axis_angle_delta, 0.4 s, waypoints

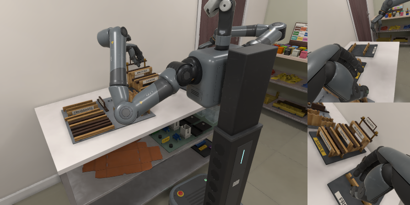R 528 -318 278, 1 8 -100, 79 60 5, 21, tips 17 28 124, 25 65 125, 6 66 125, -14 66 121. L 324 294 410, -18 -42 -89, -72 67 -17, 29, tips 17 -24 123, 26 -70 125, 6 -70 124, -15 -70 121. Base. Camera -611 718 728, 77 -41 -48, -49 -87 -3

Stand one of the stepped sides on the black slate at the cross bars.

right position: 0.0 0.0 0.0; rotation: -0.13 -0.96 -0.26 0.1; gripper: 2.1; thumb: 0.0 0.0 0.0; index: 0.0 0.0 0.0; middle: 0.0 0.0 -0.1; ring: 0.0 0.0 0.0
left position: 0.0 0.0 0.0; gripper: 2.9; thumb: 0.0 0.0 0.0; index: 0.0 0.1 0.0; middle: 0.0 0.0 0.0; ring: 0.0 0.0 0.0
base: 0.0 0.0 14.3
